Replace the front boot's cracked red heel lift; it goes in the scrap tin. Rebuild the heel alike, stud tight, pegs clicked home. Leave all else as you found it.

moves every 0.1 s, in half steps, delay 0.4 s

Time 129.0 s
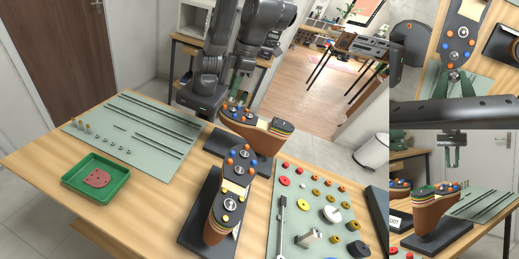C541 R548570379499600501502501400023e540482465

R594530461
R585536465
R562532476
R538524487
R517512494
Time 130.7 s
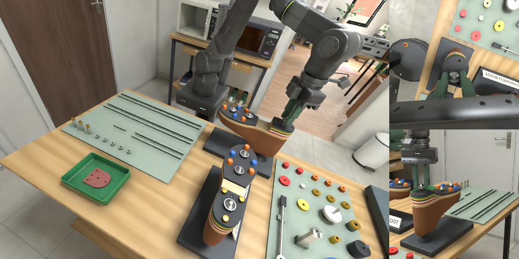C541 R589580363500600501502501400023e558492445

R499514503
R498516501
R498510501
hold
hold
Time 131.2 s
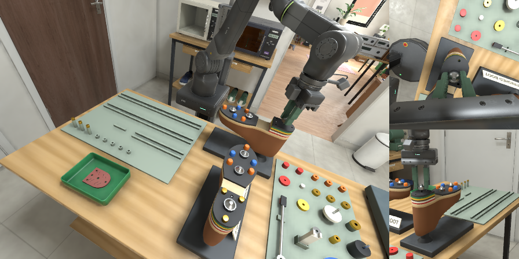C541 R589582363500600501502501400023e559492445

R499502503498544501500
R499502503498588501500
R498502501500604500500
R498500501500606500500
R498500501500606500500
R498500501500606500500
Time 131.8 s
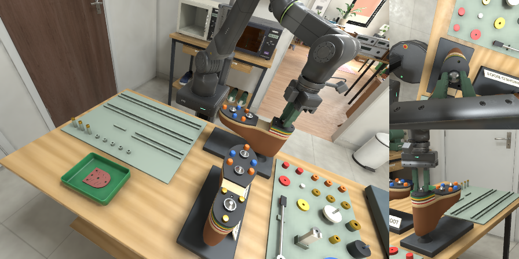C541 R589583363500600500480500402023e559492445

R498502501500606500500
R498502501500606500500
R498500501500606500500
R498500501498606501500
R496500502498604501500
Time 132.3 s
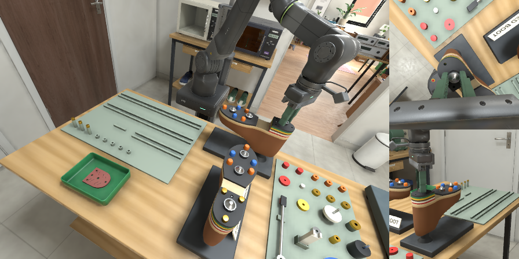C541 R589583363500600500407500464022e559492444

R496500502500604500500
R496500502500606500500
R496500502498606501500
R496500502498606501500
R496500502500606500500
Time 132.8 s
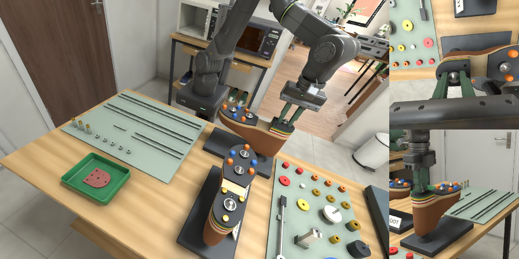C541 R589583363500600500419500558022e559492444

R496500502500606500500
R496500502498604501500
R496500502498604501500
R496500502500598500500
R496500502500562500500
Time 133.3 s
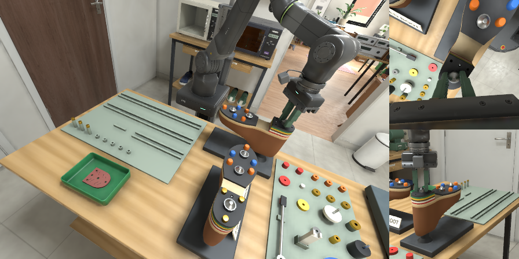C541 R589583363500600500515500599022e559492444

hold
hold
R496500502501500502500
hold
hold
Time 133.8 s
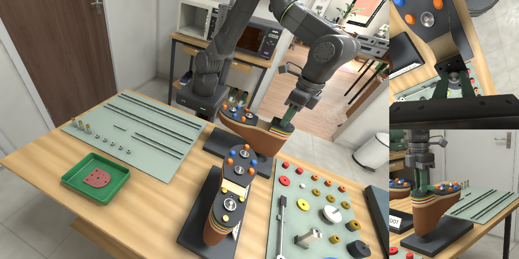C541 R589583363500600500573500568022e559492444

R496500502498498501510
R496500502498498501509
hold
hold
R499500503500492500500
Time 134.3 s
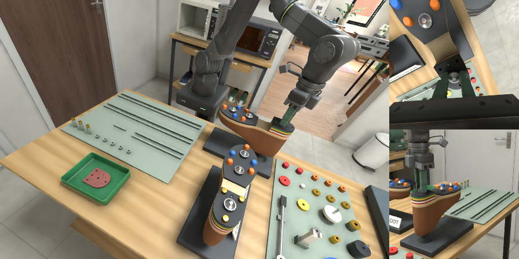C541 R589583363500600500573500568022e559492444

R499500503500454500500
R499498503500412500500
R499498503500392500500
R499498503500390500500
R498498501500390500500
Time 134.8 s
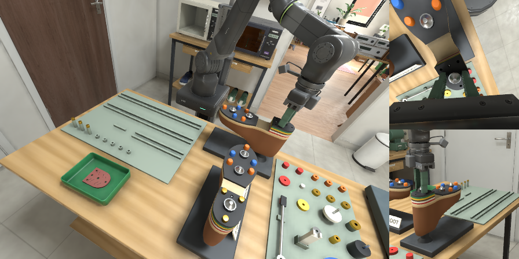C541 R589583363500600500568500573031e559492444

R498498501500390500500
R499498503500388500500
R499498503500388500500
R499498503500390500500
R498500501500390500500
